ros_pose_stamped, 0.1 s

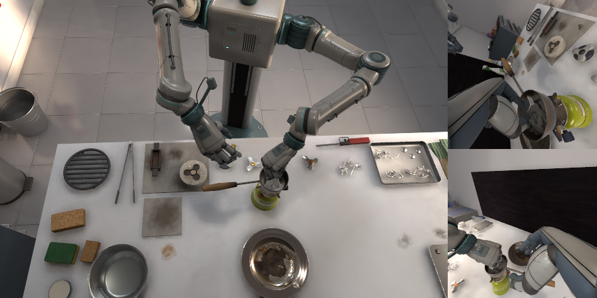R 617 70 1148, -28 53 -80, 87 50 3, 50, tips 15 15 122, 21 80 123, 4 80 123, -13 81 119, -28 82 106. L 604 217 983, 33 26 -91, -52 85 6, 0, tips 14 -33 121, 16 -62 122, 7 -32 70, -8 -29 64, -17 -30 56. Camera 1012 108 1879, -46 -7 -89, -23 97 4
right_pose: {position: {x: 0.6174, y: 0.0697, z: 1.1483}, orientation: {x: -0.471, y: -0.824, z: -0.171, w: 0.266}}
right_gripper: {position: 0.0501}
right_thumb: {thumb_x: 0.0147, thumb_y: 0.0149, thumb_z: 0.1219}
right_index: {index_x: 0.0209, index_y: 0.0799, index_z: 0.1228}
right_middle: {middle_x: 0.0037, middle_y: 0.0802, middle_z: 0.1229}
right_ring: {ring_x: -0.0128, ring_y: 0.0806, ring_z: 0.1191}
right_little: {little_x: -0.0277, little_y: 0.0820, little_z: 0.1064}
left_pose: {position: {x: 0.6038, y: 0.2165, z: 0.9833}, orientation: {x: -0.256, y: 0.943, z: 0.086, w: 0.197}}
left_gripper: {position: 0.0000}
left_thumb: {thumb_x: 0.0139, thumb_y: -0.0328, thumb_z: 0.1209}
left_index: {index_x: 0.0158, index_y: -0.0617, index_z: 0.1221}
left_middle: {middle_x: 0.0071, middle_y: -0.0320, middle_z: 0.0698}
left_ring: {ring_x: -0.0081, ring_y: -0.0288, ring_z: 0.0641}
left_little: {little_x: -0.0171, little_y: -0.0305, little_z: 0.0564}

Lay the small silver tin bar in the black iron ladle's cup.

right_pose: {position: {x: 0.6172, y: 0.0697, z: 1.1485}, orientation: {x: -0.471, y: -0.824, z: -0.171, w: 0.266}}
right_gripper: {position: 0.0505}
right_thumb: {thumb_x: 0.0148, thumb_y: 0.0146, thumb_z: 0.1219}
right_index: {index_x: 0.0208, index_y: 0.0801, index_z: 0.1228}
right_ring: {ring_x: -0.0128, ring_y: 0.0801, ring_z: 0.1191}
right_little: {little_x: -0.0276, little_y: 0.0822, little_z: 0.1066}
left_pose: {position: {x: 0.6046, y: 0.2163, z: 0.9696}, orientation: {x: -0.256, y: 0.942, z: 0.085, w: 0.198}}
left_thumb: {thumb_x: 0.0165, thumb_y: -0.0471, thumb_z: 0.1153}
left_index: {index_x: 0.0186, index_y: -0.0466, index_z: 0.1179}
left_middle: {middle_x: 0.0071, middle_y: -0.0321, middle_z: 0.0704}
left_ring: {ring_x: -0.0086, ring_y: -0.0292, ring_z: 0.0626}
left_little: {little_x: -0.0165, little_y: -0.0303, little_z: 0.0577}
